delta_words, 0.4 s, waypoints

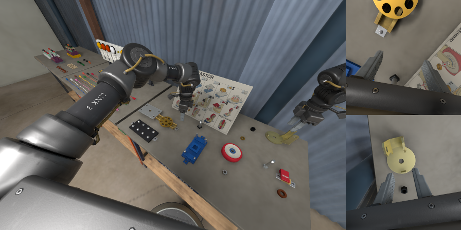R 614 465 372, 0 100 0, -37 0 -93, 35. L 68 512 502, 0 100 0, 30 0 95, 76. Base. Camera 595, 0 72 70, 100 0 0

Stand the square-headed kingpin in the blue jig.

R left 154 up 11 away 32 ccw 3 close 4 L left 138 down 13 away 58 cw 11 open 34 B500500500
